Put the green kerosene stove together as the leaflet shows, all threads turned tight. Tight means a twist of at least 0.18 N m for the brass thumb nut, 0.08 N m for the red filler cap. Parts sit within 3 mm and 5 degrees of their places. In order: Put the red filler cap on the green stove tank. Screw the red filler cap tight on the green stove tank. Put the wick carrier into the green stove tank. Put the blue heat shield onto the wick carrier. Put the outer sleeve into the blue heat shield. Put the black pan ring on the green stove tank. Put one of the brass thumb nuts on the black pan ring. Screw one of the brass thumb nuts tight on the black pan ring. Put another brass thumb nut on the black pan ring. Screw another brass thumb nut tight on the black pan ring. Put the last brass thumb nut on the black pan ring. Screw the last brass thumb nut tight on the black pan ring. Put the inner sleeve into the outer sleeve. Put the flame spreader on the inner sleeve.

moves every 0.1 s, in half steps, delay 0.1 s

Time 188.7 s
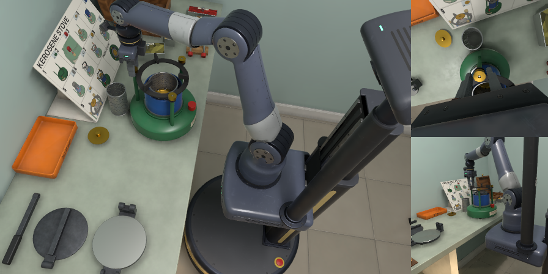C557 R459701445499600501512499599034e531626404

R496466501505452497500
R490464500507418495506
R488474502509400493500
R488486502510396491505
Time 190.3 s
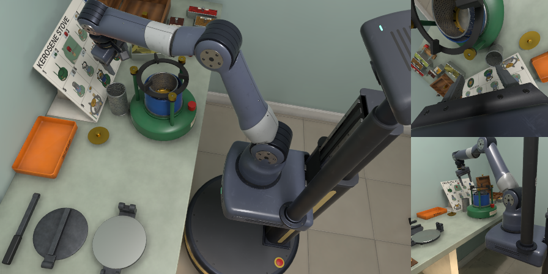C557 R447695446509595530462531413075e521631400

R488510502498402463500
R488512502496402461505
R487514504497404459500
R486520502497404455505
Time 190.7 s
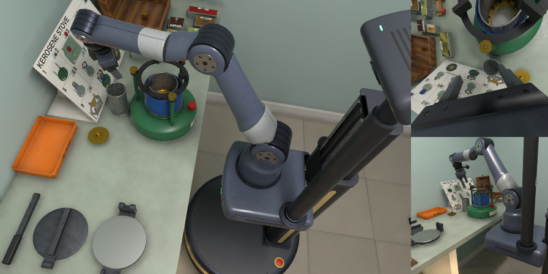C557 R444698447512592537541530414085e517633399

R488528502495406455500
R489540502495412457500
R493554503497442471500
R498566500498474488500
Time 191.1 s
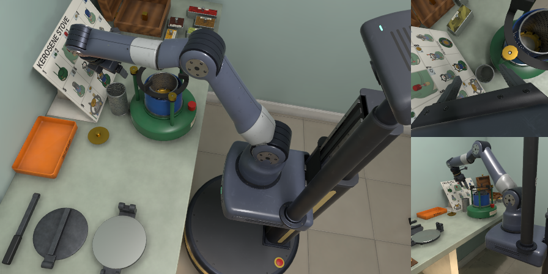C557 R441705447515588544591505459090e512637399

R500568500501492496500
R502564500
R502550500
R502534500
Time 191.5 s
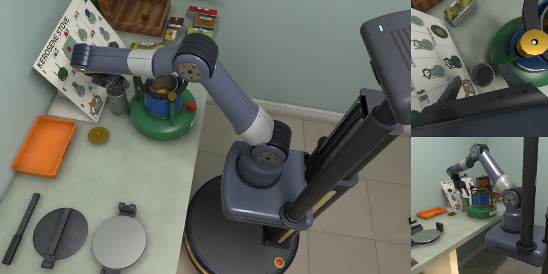C557 R440720447515588546594502465090e508641399

R502514500
hold
hold
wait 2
R502512500500498500496
